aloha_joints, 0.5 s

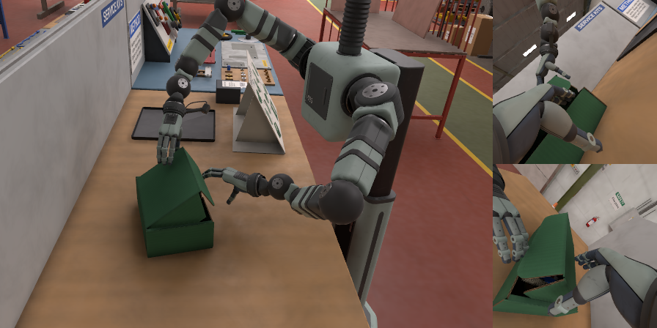R joints 125 9 18 95 -24 -10 -58, 539 -13 156, 7 18 -98, 39 90 20, 81, tips 12 -10 103, 17 89 104, 4 90 105, -10 90 102. L joints 63 47 53 125 -53 28 -136, 421 38 66, 50 -41 -76, -58 48 -65, 81, tips 13 11 103, 18 -89 104, 4 -90 105, -10 -91 102. Torso joints 785. Base. Camera 697 1050 747, -29 -82 -49, -95 30 7
[1.099, 0.817, 0.933, 2.186, -0.931, 0.483, -2.366, 1.00, 0.013, 0.011, 0.103, 0.018, -0.089, 0.104, 0.004, -0.090, 0.105, -0.010, -0.091, 0.102, 2.187, 0.165, 0.311, 1.655, -0.426, -0.183, -1.010, 1.00, 0.012, -0.010, 0.103, 0.017, 0.089, 0.104, 0.004, 0.090, 0.105, -0.010, 0.090, 0.102, 0.785, 0.000, 0.000, 0.000]

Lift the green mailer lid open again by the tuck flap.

[1.100, 0.817, 0.933, 2.183, -0.928, 0.483, -2.360, 1.00, 0.013, 0.010, 0.103, 0.018, -0.089, 0.104, 0.004, -0.089, 0.105, -0.011, -0.090, 0.103, 2.224, 0.142, 0.318, 1.821, -0.378, -0.028, -1.005, 1.00, 0.012, -0.011, 0.104, 0.017, 0.089, 0.105, 0.004, 0.090, 0.105, -0.010, 0.090, 0.102, 0.785, 0.000, 0.000, 0.000]
